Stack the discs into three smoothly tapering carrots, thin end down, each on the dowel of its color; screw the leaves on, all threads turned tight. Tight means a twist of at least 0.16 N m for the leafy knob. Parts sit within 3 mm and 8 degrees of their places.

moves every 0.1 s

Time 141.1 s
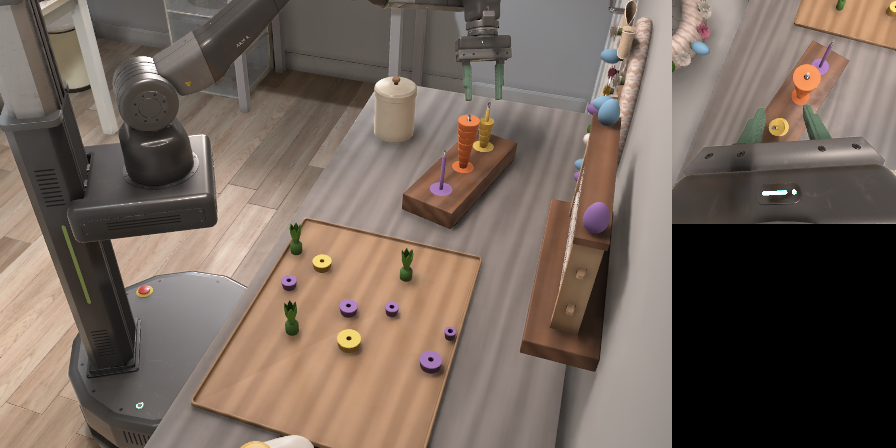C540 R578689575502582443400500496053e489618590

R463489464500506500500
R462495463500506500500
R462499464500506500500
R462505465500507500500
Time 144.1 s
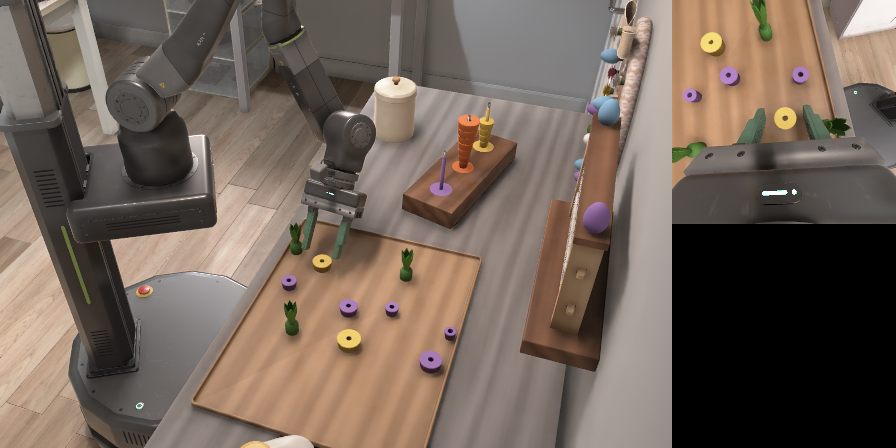C540 R493724492475582448410500544053e473594541

hold
hold
hold
R500504500
R500509500
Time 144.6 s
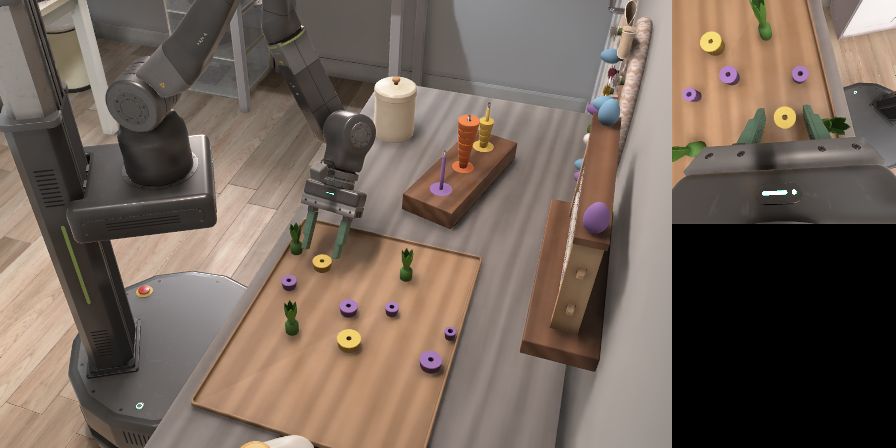C540 R493725492475582448410500544053e473595541

R499513500
R499515501
R499512501
R499508501
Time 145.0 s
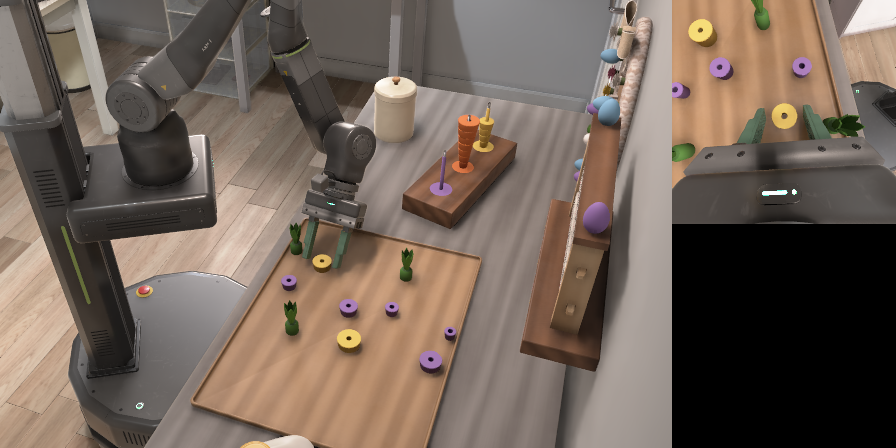C540 R493731492475582448410500544053e478599540

R499504500
hold
hold
R499499501500500500460
R499499501500500500460
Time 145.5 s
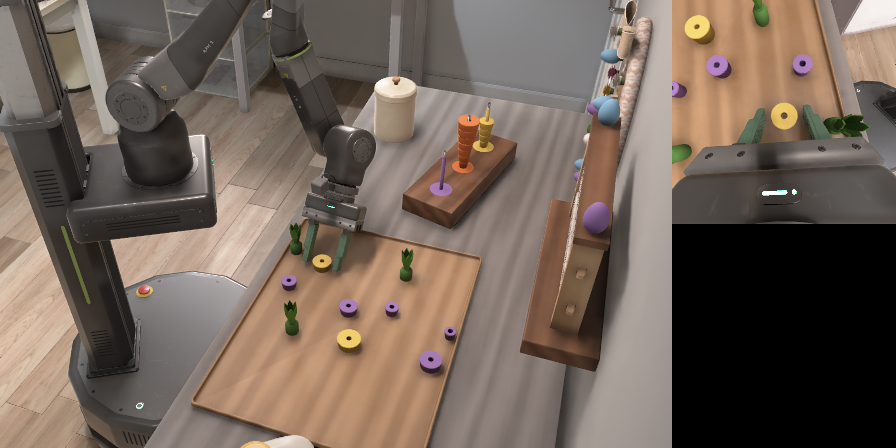C540 R493732492475582448410500544053e478600539

R499499501500500500460
hold
R499499500500500500460
hold
hold
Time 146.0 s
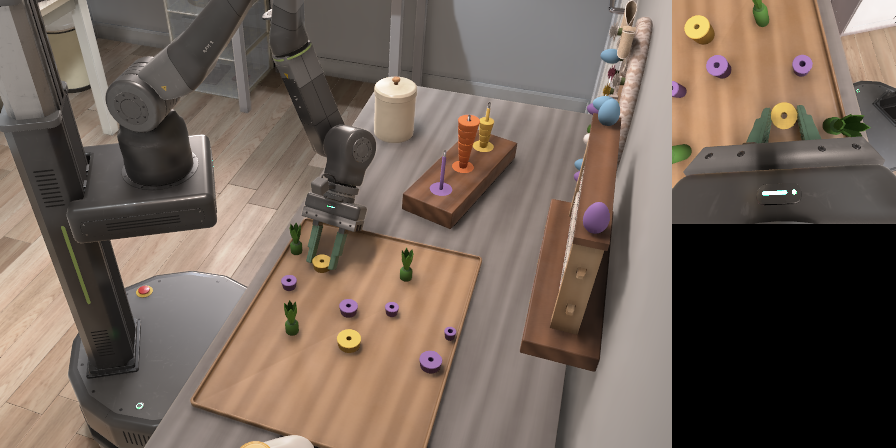C540 R493732492475582448410500544036e478600539

hold
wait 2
R499489501
R500477502
R504467506500499499500
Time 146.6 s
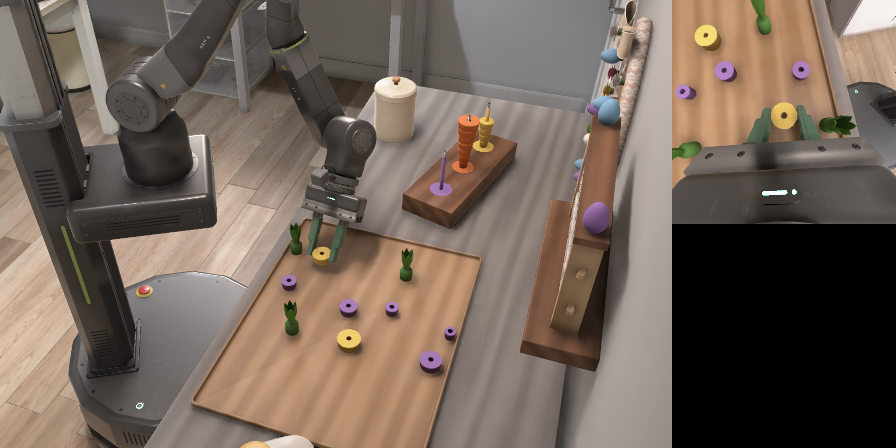C540 R493726492475582448410500543036e475596541

R510462511
R521466521500497500500
R530474530500495501500
R535480534500494501500
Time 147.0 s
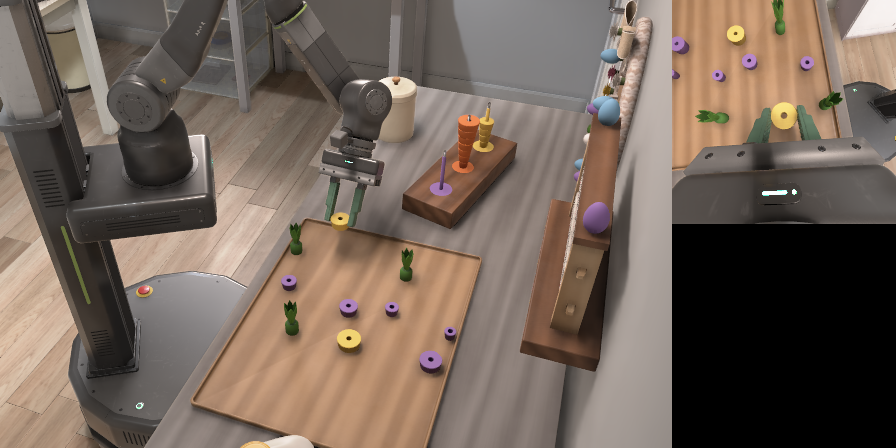C540 R504712503478582447407500538036e468589550

R536482535500494500500
R536482536500494499500
R536483536500494499500
R536483535500494500500
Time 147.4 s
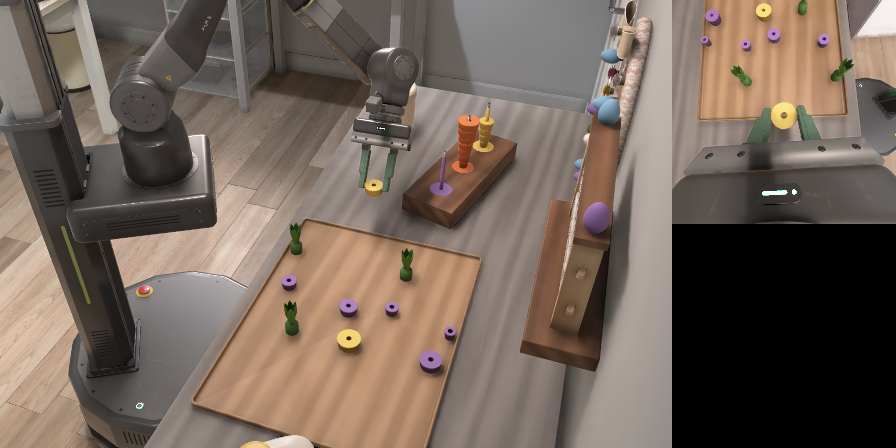C540 R521705519484582445404500529036e469589560

R536483535500494500500
R536483535500494500500
R536483535500494500500
R536483535500494500500
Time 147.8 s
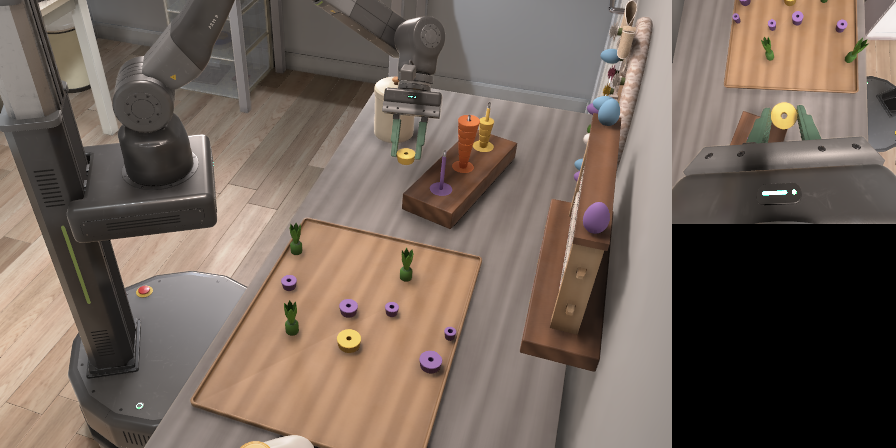C540 R537697535488582444402500520036e471592569

R536483535500494500500
R536483535500494499500
R536483535500494499500
R536483536500493500500
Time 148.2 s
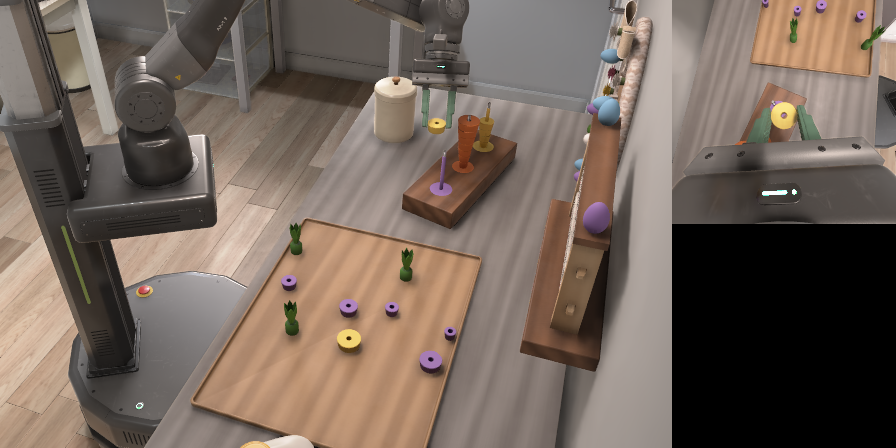C540 R553690551494582443401500511036e476597577

R536484536500493500500
R537487535500494499500
R538490536500494499500
R538494536500493500500
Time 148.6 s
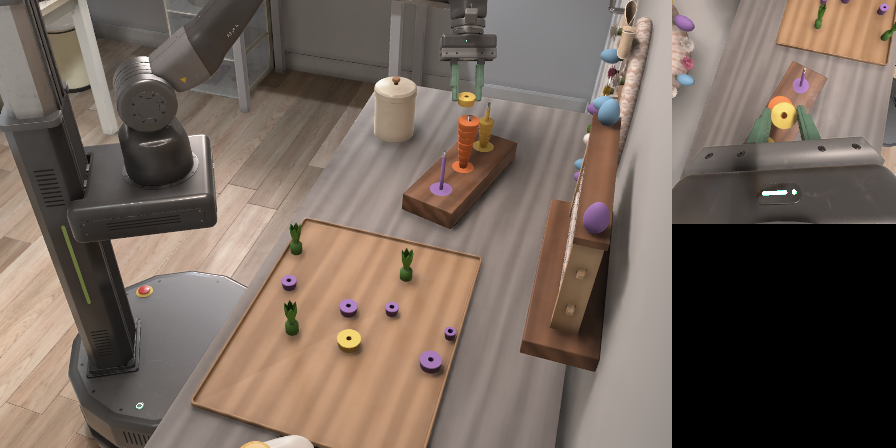C540 R568685565499582442400500502036e483607585

R537498536500493500500
R532505530500495499500
R524511523500496499500
R514513514
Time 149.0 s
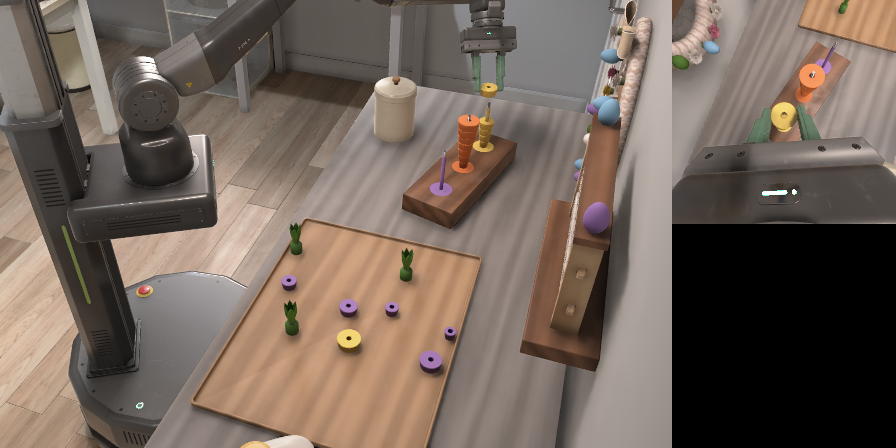C540 R583688580504582442400500494036e492623593

R506512507
R502506501501499500500
hold
R499499499
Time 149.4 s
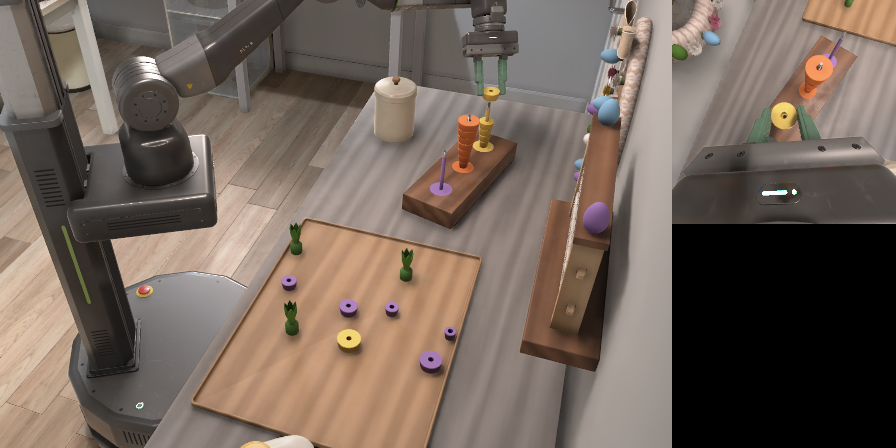C540 R584691581504582443400500493036e494627594

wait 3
R499499499
R499499498
hold
hold
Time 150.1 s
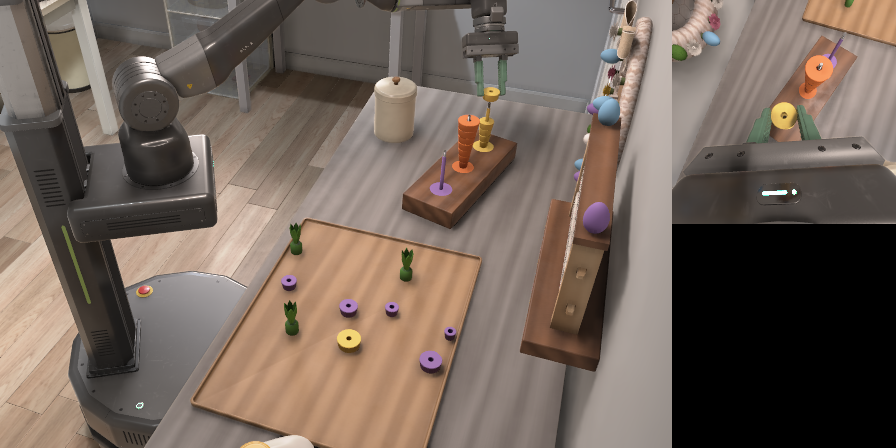C540 R584691580504582443400500493036e494627594

hold
R499501500
R499502499
R499504499
R499506499
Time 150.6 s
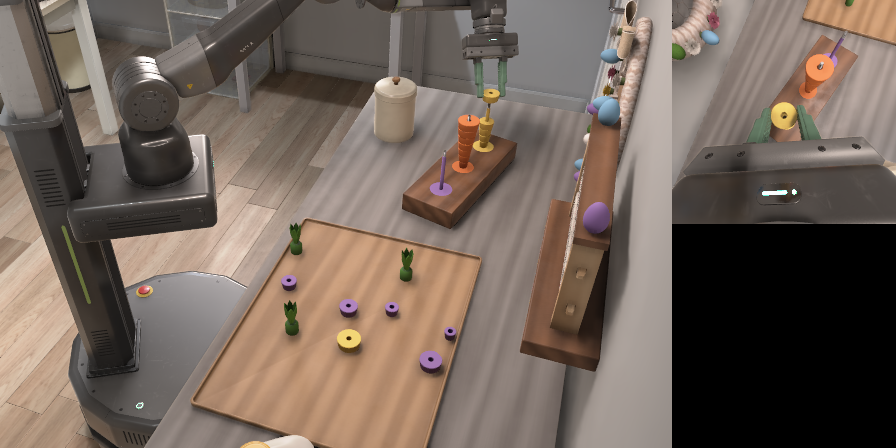C540 R584692580504582443400500493036e494627594

R499509500
R499512500
R499517500
R499520499
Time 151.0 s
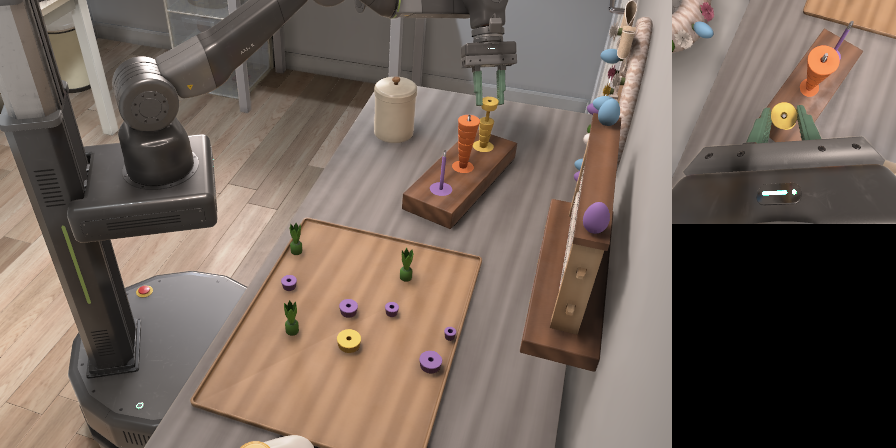C540 R584698580504582443400500493036e495629594

R499518499
R499513499
R499508499
R499504499500500500522
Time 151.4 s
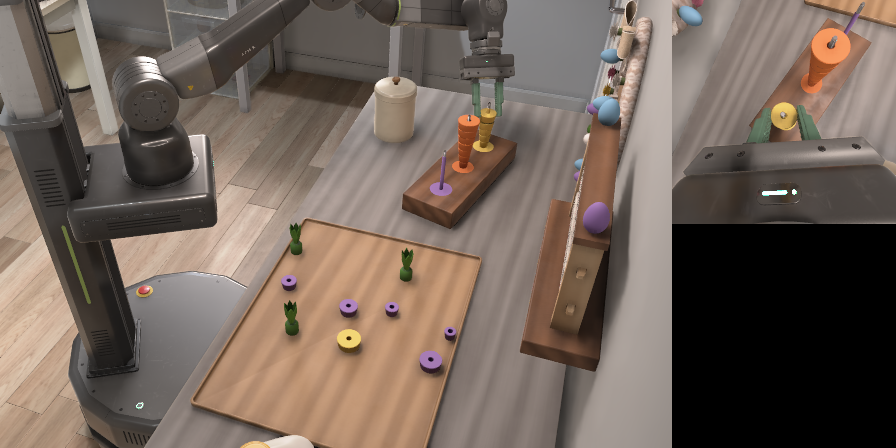C540 R584704580504582443400500493036e496631595

R499502499
hold
hold
hold
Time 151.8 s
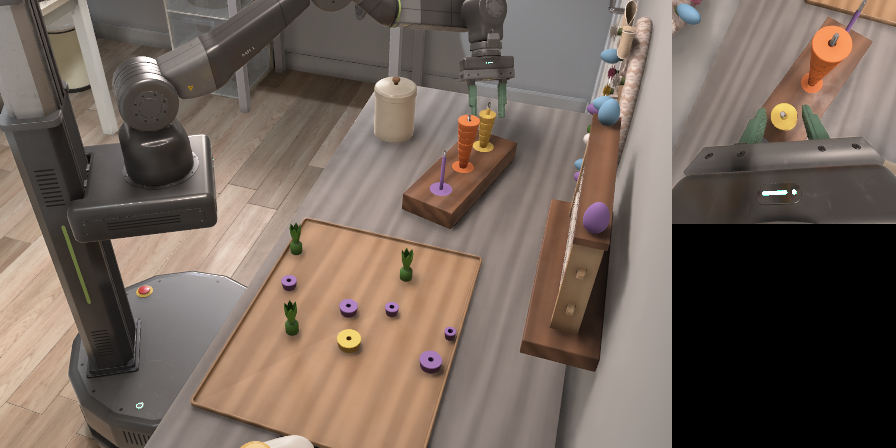C540 R584705580504582443400500493051e496632595

hold
hold
hold
R499489500
R498478498
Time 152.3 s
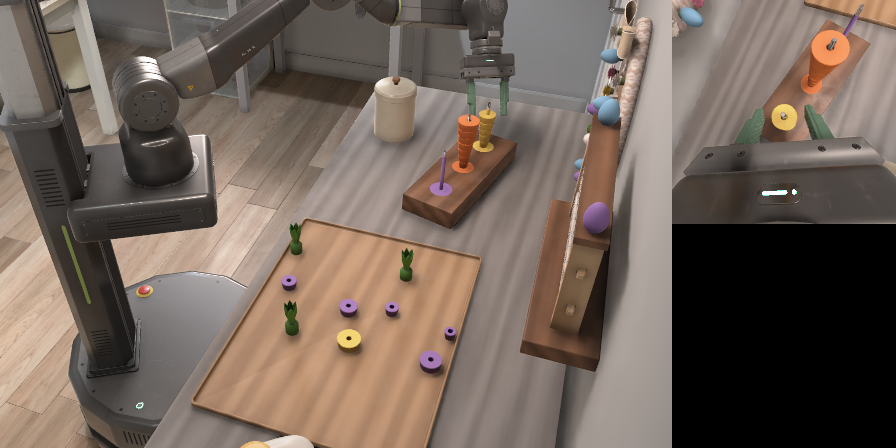C540 R584702580504582443400500493058e496631595

R495468493
R491464486500501499500
R483471473500502500500
R477482461500503500500
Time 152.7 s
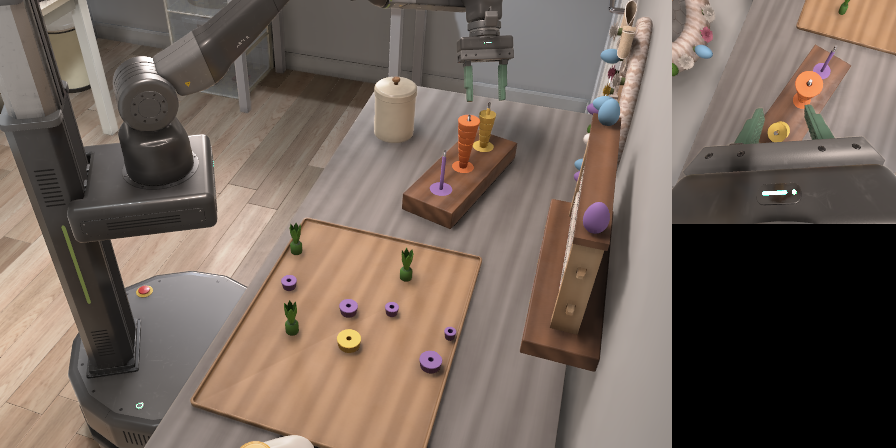C540 R579689571503582443400500495058e491620590

R474492455500503500500
R473499455500503500500
R473504455500503500500
R473507455500503500500
